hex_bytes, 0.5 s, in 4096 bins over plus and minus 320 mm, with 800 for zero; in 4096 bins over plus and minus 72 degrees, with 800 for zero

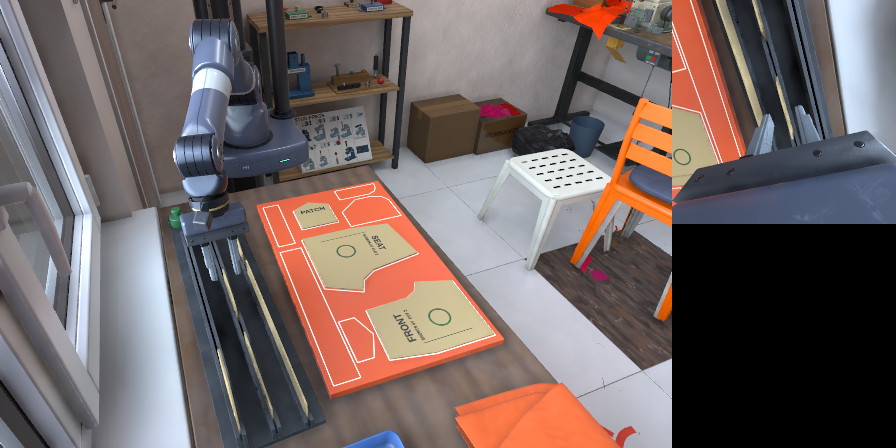R -212 614 660, 10 97 -24, -92 0 -40, 34. Base. Camera 1450, 0 61 79, 100 0 0

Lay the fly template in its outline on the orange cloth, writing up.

7F780587F8017F280FB1A800800800
